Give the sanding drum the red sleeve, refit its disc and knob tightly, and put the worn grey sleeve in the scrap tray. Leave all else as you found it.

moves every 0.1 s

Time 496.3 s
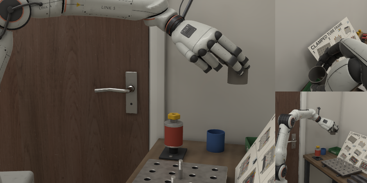C510 R571527501574567510513500401048t521531676i534600678m509600677r485561580l469559572e415488494

R540533505500497499500
R534536502500497498500
R530541501
R526545500500498499500
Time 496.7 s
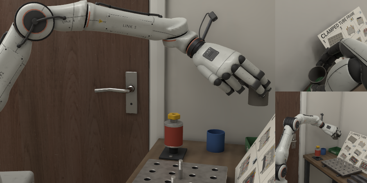C510 R586544503574566512517500401048t521531676i534600678m509600677r485561580l469559572e429495497

R520548500501498499500
R514549498
R509549498500499499500
R505548498
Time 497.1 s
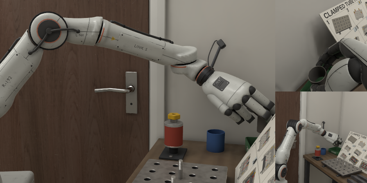C510 R592565503574566514519500402048t521531676i534600678m509600677r485561580l469559572e438501499

R501542498
R499534498
R498528499
R499522499
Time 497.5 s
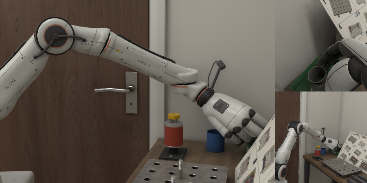C510 R593580502574566514519500402048t521531676i533600678m509600677r485561580l469559572e442505499

R499513499
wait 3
Rt500508499i500496499m500497499
Rt499500500i500499500m500499500
Rt500499500i500501500m500501500
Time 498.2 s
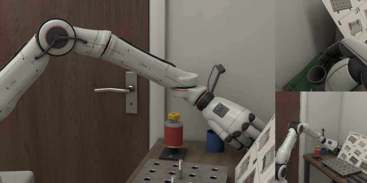C510 R593581502574565514519500402050t522529677i534601678m509600677r485561580l469559572e443506500

Rt500499500i500502500m500502500
Rt500499500i500502500m500502500
Rt500498500i500503500m500503500
Rt500491500i500508500m500509500r500499502l501498505
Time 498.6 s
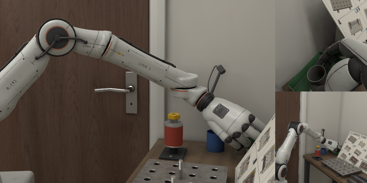C510 R593582502574566514519500402056t522527677i534604678m509604678r485560580l469559572e443506500

Rt499491500i500509500m500510500r500497509l500498505
Rt499494500r500499507l501498508
Ri500503500r500499504l501499506
Rr500500504l500500504
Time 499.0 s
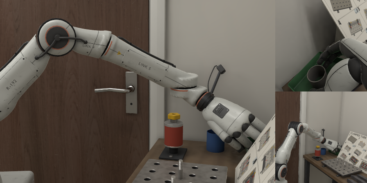C510 R593582502574566514519500402072t521519677i534612678m509612678r486558588l469556581e443506500

Rm500501500r500499505l500500502
R499499500r500499506l501500502
R499498500r500500506
R499492499r500500505l501499502
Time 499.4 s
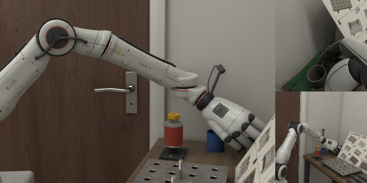C510 R593582502574566514519500402072t521519677i534613678m509613678r486557596l470556584e443506500

R499482499
R499473500501499500500r500500499
R499470501501499501500r500500497
R495472504504500504500
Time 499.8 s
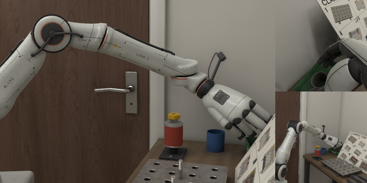C510 R592571503573567516520501402073t521519677i534613678m509613678r486557595l470555585e440503499

R490474510508500508500r500500498
R484473512510499510500
R478473511511498511500
R473472504
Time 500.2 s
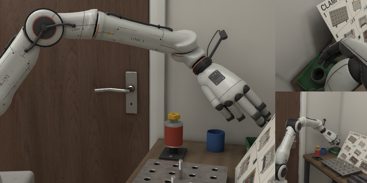C510 R584560508564573526519518403073t521519677i534613678m509613678r486557594l470555585e436499497

R471471493499500500500
R471472483494501494500
R474475477490501490500
R478479479490500491500
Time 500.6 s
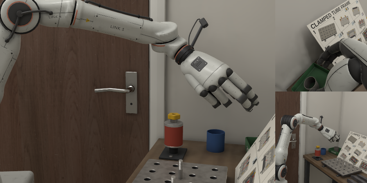C510 R573549501571568518520506402073t521519677i534613678m509613678r486557594l470555585e421491494

R483483485493500493500
R489488491496501496500
R494494496
hold
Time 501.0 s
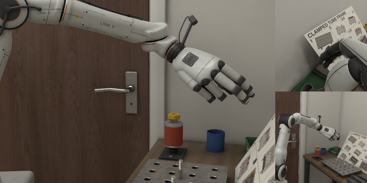C510 R569544498574566515519500402073t521519677i534613678m509613678r486557594l470555585e415488492

hold
hold
hold
hold
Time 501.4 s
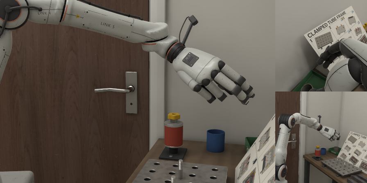C510 R569545498574566515519500402073t521519677i534613678m509613678r486557594l470555585e415488492

hold
hold
hold
hold
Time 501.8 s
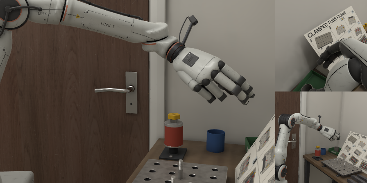C510 R569545498574566515519500402073t521519677i534613678m509613678r486557594l470555585e415488492

done
